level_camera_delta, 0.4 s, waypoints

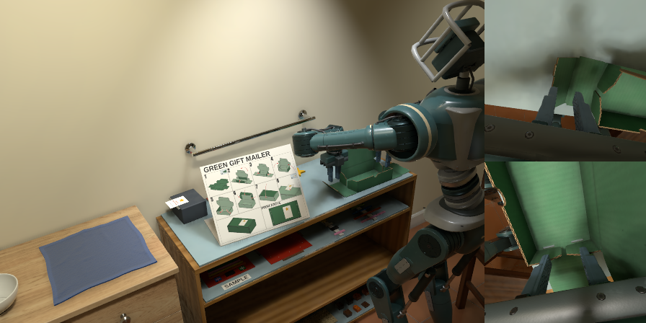R 570 930 1714, -1 100 2, -48 -2 88, 46. L 326 919 1581, 3 100 2, 88 -4 47, 26. Base. Camera 1765, -3 46 89, 100 7 0

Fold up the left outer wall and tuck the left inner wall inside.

R502513500499500499501 L487529493505501492506 B500500500
